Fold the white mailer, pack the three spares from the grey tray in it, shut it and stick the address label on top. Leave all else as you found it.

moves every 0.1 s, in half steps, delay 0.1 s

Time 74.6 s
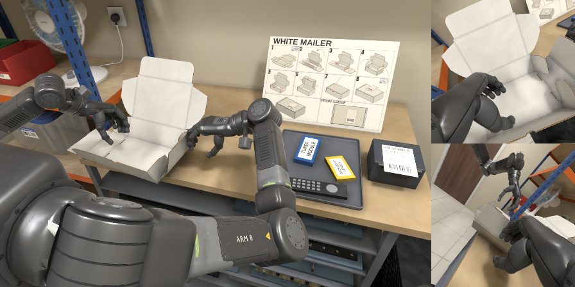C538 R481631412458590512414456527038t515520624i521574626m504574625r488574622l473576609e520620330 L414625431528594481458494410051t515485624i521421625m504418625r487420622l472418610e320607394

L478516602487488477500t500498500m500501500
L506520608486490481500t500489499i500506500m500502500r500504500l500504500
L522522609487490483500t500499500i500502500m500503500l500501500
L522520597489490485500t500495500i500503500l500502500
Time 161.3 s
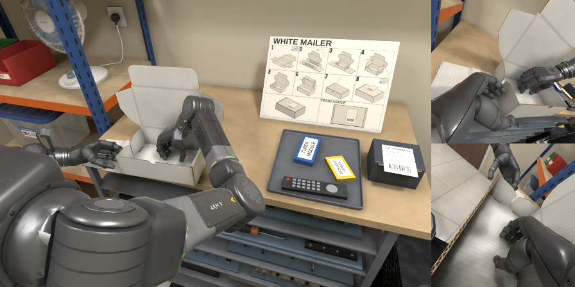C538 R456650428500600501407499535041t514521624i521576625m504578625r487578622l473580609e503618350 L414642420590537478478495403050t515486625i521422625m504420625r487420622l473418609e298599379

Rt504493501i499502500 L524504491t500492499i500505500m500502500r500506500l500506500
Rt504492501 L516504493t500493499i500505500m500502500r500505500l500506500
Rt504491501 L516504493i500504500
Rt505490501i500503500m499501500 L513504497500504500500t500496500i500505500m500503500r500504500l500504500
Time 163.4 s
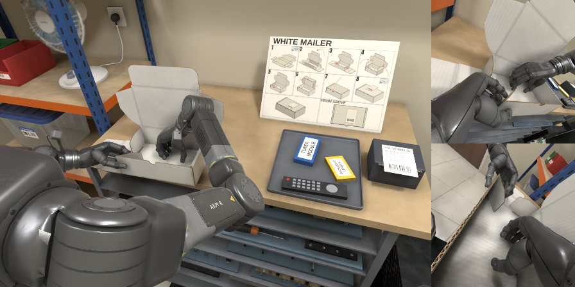C538 R455650428500600501407500536049t517514624i521578625m504578625r487578622l473580609e503618351 L421643417590537477477494403025t516473624i521433625m504433625r487437622l472435609e303599384

Rt499512499i500494500m500497500 L495502505500494500500t500499500i500501500m500499500l500499500
Rt500515498i500491499m500496499 L492504507i500500499r500499500l500499500
Rt500513498i500491499 L490504508t500506499i500493499m500494500r500493500l500493500
Rt500510499i500492500m500499500 L488502508t500503500i500494500m500496501r500493500l500494500
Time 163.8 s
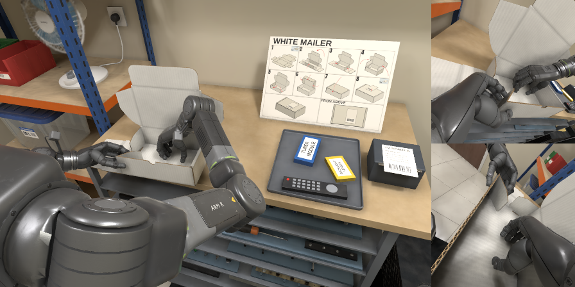C538 R456650427500600501407499536043t516518624i521578625m504575624r487578622l473580609e503618350 L419643418591537480480495402028t515474624i521432625m504431625r487435622l472433609e302599383

Rt500506500i500497500m500501501 L472500515500504500500t500506500i500493500m500495500r500490500l500491500
Rt500503500i500498500 L450500522500510500500t500509500i500489500m500492500r500489500l500488500
Rt500502500i500499500m500501500 L429500526500514500500t500508500i500491500l500491500
Rt500501500m500502500 L419498518i500497500
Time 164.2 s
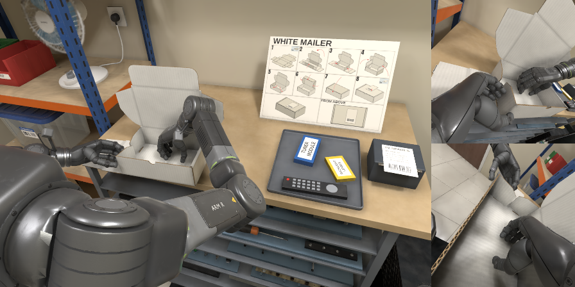C538 R456651427500600501407500536042t515518624i521576625m504575625r487578622l473580609e504618350 L412642421590537476476495403047t515483624i521420625m504422625r487422622l472420610e298599379

Rt500501501i500501501 L410498510e458498428
Rt500501501 L421496496500494498500e461486434
Rt500500501 L440498483501488496500t500501500e467494432
L453502472501484494500
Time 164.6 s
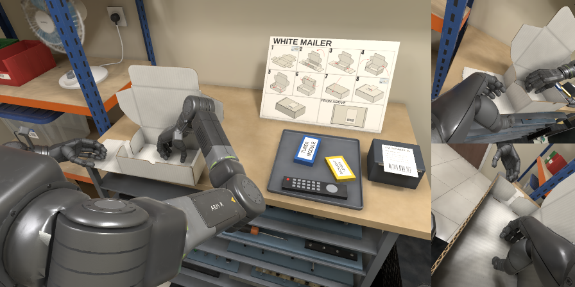C538 R456650428500600501407500536043t515517624i521575625m504577625r487578622l473580609e503618350 L395641421590536476476495403052t515486624i521419625m504420625r487419622l472418610e290599365

L458502469502482492500
L453502461502478490500
L450502457500476490500e496534366
L449512461500472490500e516550356
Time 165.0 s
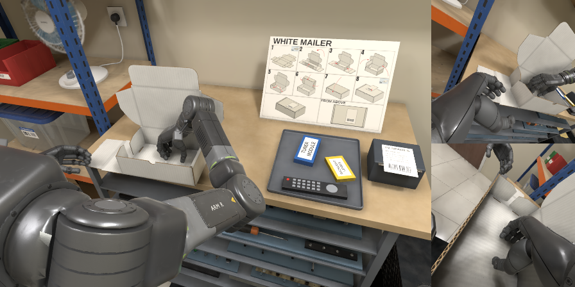C538 R456650428500600501407500536043t515517624i521575625m504577625r487578622l473580609e504618350 L385640414594532489489498401052t515487624i521419625m504420625r487419622l472418610e286602347

L462536476503468486500e546576362
L480566496503464484500e579604380
L503592517504464482500e614626408
Rt500499500 L521598537503472484500
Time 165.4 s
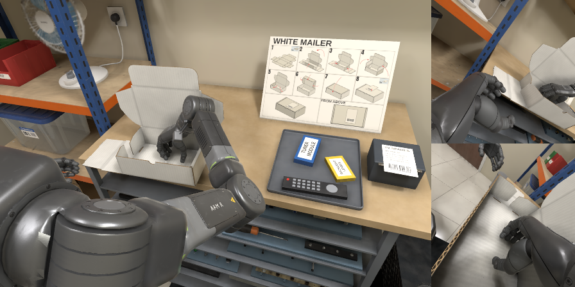C538 R456650427500600501407500536043t515518624i521575625m504577625r487578622l473580609e503618350 L378648411597523511511499401052t515487624i521419625m504420625r487419622l472418610e294616320

L533582558502484490500
L532554562
L520528541
Ri500502500 L507512514
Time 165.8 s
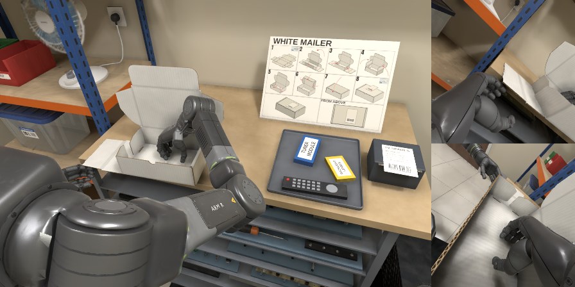C538 R456650428500600501407499536043t515517624i521575625m504577625r487578622l473580609e503618350 L384662421596517520521500402052t515487624i521419625m504420625r487419622l472418610e313635318

hold
hold
hold
hold
L500472502502502500500
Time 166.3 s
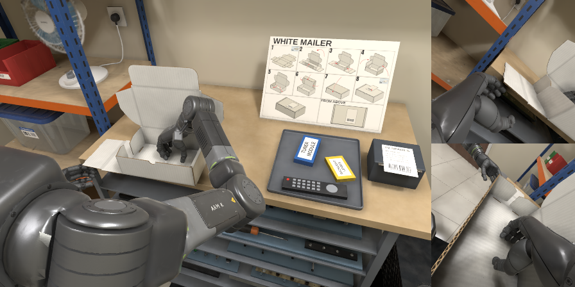C538 R456651427500600501407500536044t515517624i521575625m504577625r487578622l473580609e503618350 L384662422596517521521500402052t515487624i521419625m504420625r487419622l472418610e313636320

L497442503508506502500
L499428506521516507500
L503434507534524511500e483490521
L509438508544532513500e498502530
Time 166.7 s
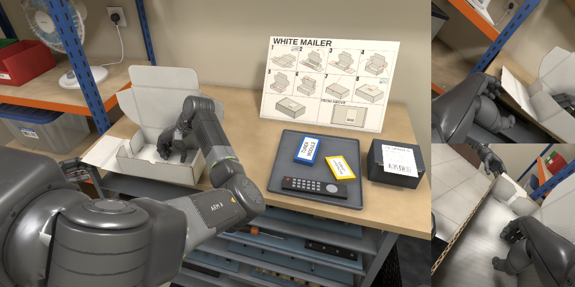C538 R456651427500600501407500536044t515517624i521575625m504577625r487578622l473580609e503618350 L383653422597518517516506402052t515487624i521419625m504420625r487419622l472418610e309633322

L514442509548534514500e504508538
L518454510547534512500i501500501e509512545
L522460511547534512500i501500501
L526466514546532514500
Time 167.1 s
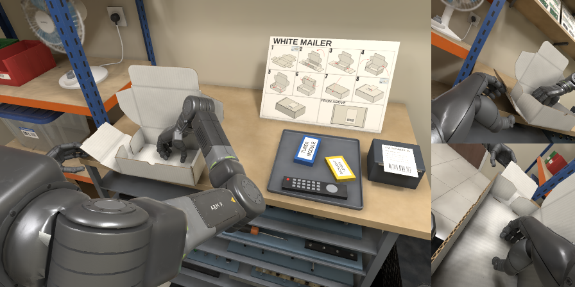C538 R456651427500600501407500536044t515517624i521575625m504577625r487578622l473580609e503618350 L385641422597524502493537407052t515487624i521420625m504420625r487419622l472418610e309634329

L529466516546532514500
L535470518546534514500
L537472520546534514500
L540474525546532514500i500498500
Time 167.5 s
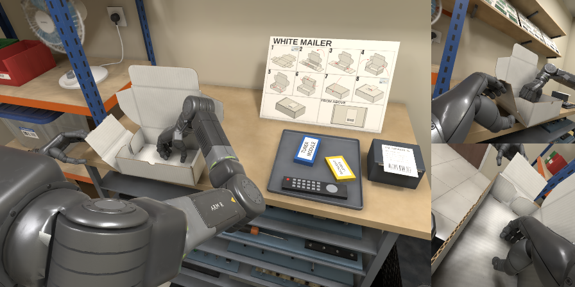C538 R456651427500600501407500536044t515517624i521575625m504577625r487578622l473580609e503618350 L390634424593534489469562428051t515487624i521421626m504420625r487419622l472418610e312636342

L541476527546532514500
L543478530546532514500i500497500
L545480530546534514500
L549482529544532513500
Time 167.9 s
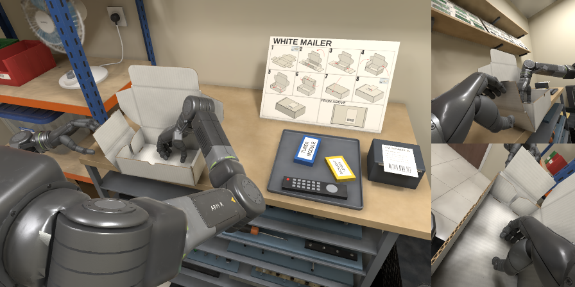C538 R456651427500600501407500536044t515517624i521575625m504577625r487578622l473580609e503618350 L397630429586547482450577460051t515487624i521421626m504420625r487419622l472418610e317635360

L553482530544532513500
L554486526542532513500
L555490522540530515500t500497500i500502499m500502500r500502500l500501500
L557498512531526517500t500494500i500503500m500501500l500502500e539468566
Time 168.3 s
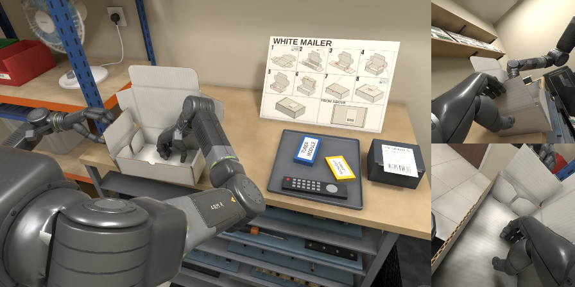C538 R456651428500600501407500536044t515517624i521575625m504577625r487578622l473580609e503618350 L407626434577560480438578497052t515487624i521420626m504420625r487419622l472418610e327631377

L556502504523524519500t501486499i500507500m500503500r500505500l500505500
L547510498517516528500t502475495i499513498m500507499
L538516496514508538500t502473493i499515497m500510498r500504500l500504500
L528524496515502546500t501487496i500509498m500507499
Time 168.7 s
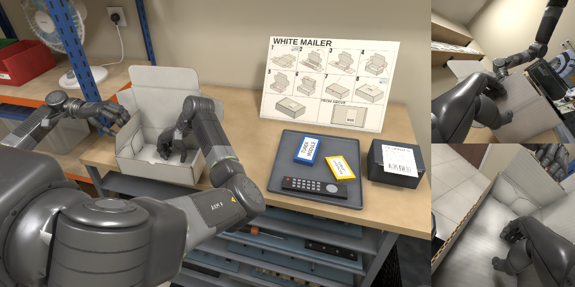C538 R456651428500600501407500536044t515517624i521575625m504577625r487578622l473580609e503618350 L416626435565573480430568522031t516472623i521428625m504424624r487424622l472422610e334625389

L519528496513500544500t498518504i501492502m500498502r500501500
L513522499508500528500
hold
L504508501i500495501m500497501
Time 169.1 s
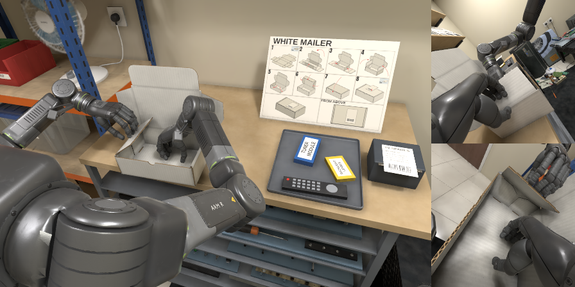C538 R456651428500600501407500536044t515517624i521575625m504577625r487578622l473580609e503618350 L419630434543589487415545527029t515474623i521431625m504428625r487426622l472424610e334620393

Li500496501
Li500495501m500497501
hold
hold
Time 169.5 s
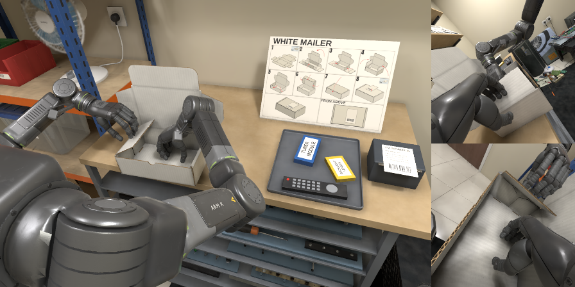C538 R456651428500600501407500536044t515517624i521575625m504577625r487578622l473580609e503618350 L419631435542590487415544528037t515480624i521428625m504427625r487426622l472424610e334619393

Li500496500
L511512498501500504500
L524526495505500515500
L530538492512498521500m499498500
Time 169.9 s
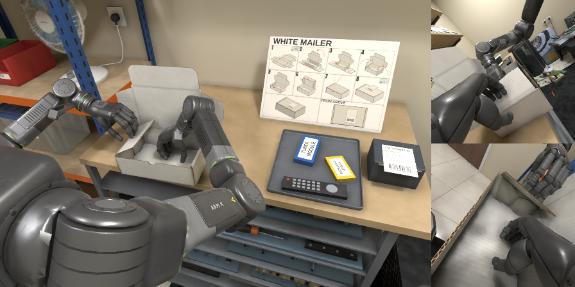C538 R456651428500600501407500536044t515517624i521575625m504577625r487578622l473580609e503618350 L419631435541590487414543528039t515480624i521425625m504426625r487426622l472424610e334619394

L528538496523494515500i500501500m499497501
L518532502531490509500i500502500
L509524506536490504500i500503500
L507522506538490504500
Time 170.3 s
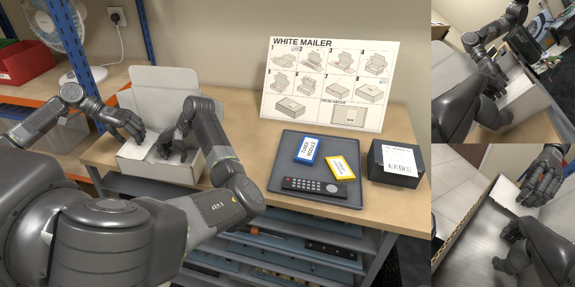C538 R456651427500600501407500536044t515517623i521575625m504577625r487578622l473580609e503618350 L423637434532595501409530529040t515480624i521424625m503424626r487426622l472424610e334620393

L505522507540492506500t500498500i500502500m501501500r500504500l501504500
L507522508539492508500t501493499i499504499m501503499
L507522508539494508500
L507524508539494510500
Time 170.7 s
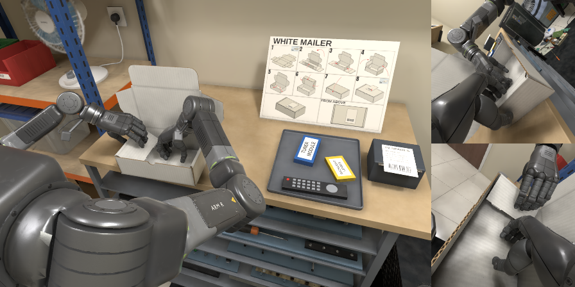C538 R456651427500600501407500536044t515517623i521575625m504577625r487578622l473580609e503618350 L424640436528592528407519531038t515478624i521424625m504425625r487429622l473427610e330622390

L506526509539496510500i500504500r500501500
L508526510539498508500t499495500m500501500l500501500
L508526510541498509500t499497500
L507522508533500507500t499492499i500505500m500502500
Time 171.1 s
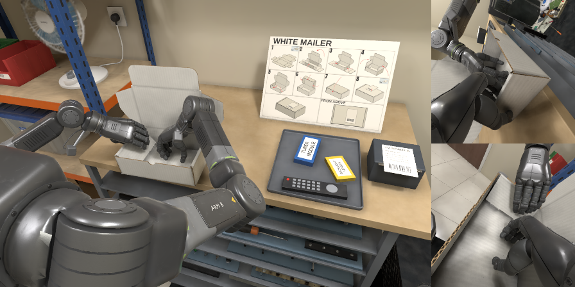C538 R456651427500600501407500536044t515517623i521575625m504577625r487578622l473580609e503618350 L425644438521583552405505531035t516476624i521426625m504427625r487431622l473428610e328624387

L503514505518500504500t500491498i500505499
L499510504t501488497i500506499m500503499r500502500l500502500
L499506506500500498500t501487497i500506499m500503499
L499506506498500498500i500507499r500502500l500502500
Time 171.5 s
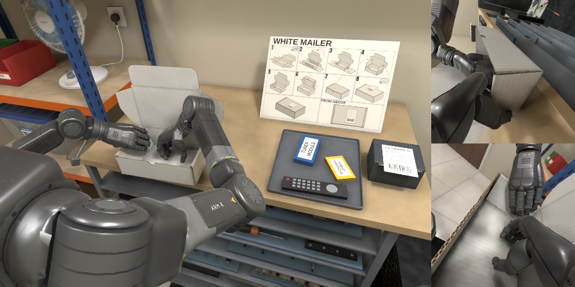C538 R456651427500600501407500536044t515517623i521575625m504577625r487578622l473580609e503618350 L425645439519574564405497531030t514474623i521429625m504430625r487431622l473429610e327625384

L499506504498500498500t502488498i500507499m500502500
L499506504498500498500t501488497i500508499m500502500r500501500l500501500
L499506504498500498500t502487497i500508499m500503500r500502500l500502500
L499506504498500498500t502486496i500509498m500503500r500503500l500503500
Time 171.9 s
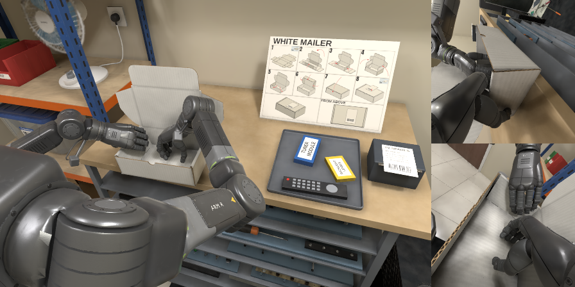C538 R456651427500600501407500536044t515517623i521575625m504577625r487578622l473580609e503618350 L424646440520574564405499531023t514470623i521432625m504433624r487433622l473431610e326625384

L499506504497500497500t502485496i500510498m500503500
L497506503497500497500t502484496i500512497m500504500r500502500l500502500
L497506503497500497500t502483495i499514496m500504499
L497506503497500495500t503482494i499516496m500506498r500502500l500502500
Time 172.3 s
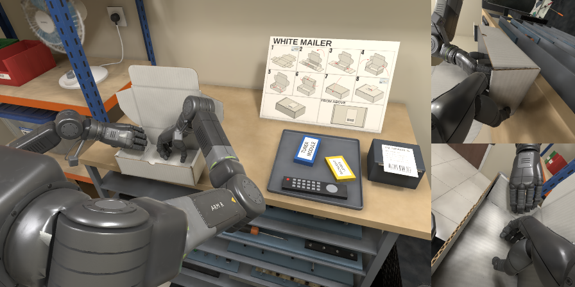C538 R456651427500600501407500536044t515517623i521575625m504577625r487578622l473580609e503618350 L423645440521574564405501531019t514467623i521431625m504434625r487436622l473434610e325625383

L497506503497500493500t503481494i499517496m500507498r500502500l500502500
L497506505496500491500
L497504505496500489500t504479492i499518494m500508497r500502500l500502500
L497504505494500489500t504477492i499519494m500509497r500505498
